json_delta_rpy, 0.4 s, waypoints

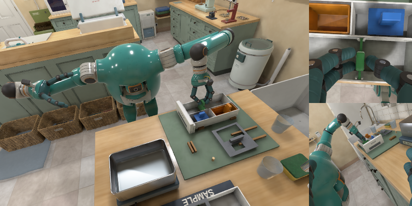R 320 -272 238, 17 98 -7, 89 -19 -41, 126, tips 0 -75 146, 12 74 147, -12 74 147. L 400 328 85, 33 7 -94, 11 -99 -4, 14, tips 0 16 144, 12 -15 146, -12 -15 146. Base. Camera 880 54 598, -72 6 -69, 17 98 -10

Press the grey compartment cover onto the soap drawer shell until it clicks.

{"left": {"position": {"x": 0.0, "y": 0.0, "z": 9.0}, "grip": 0.15, "thumb": {"thumb_x": 0.0, "thumb_y": 2.4, "thumb_z": 1.0}, "index": {"index_x": 0.0, "index_y": -3.0, "index_z": 0.0}, "middle": {"middle_x": 0.0, "middle_y": -2.5, "middle_z": 0.0}}, "base": {"forward": 0.0, "left": 0.2, "turn_left": 0.0}}
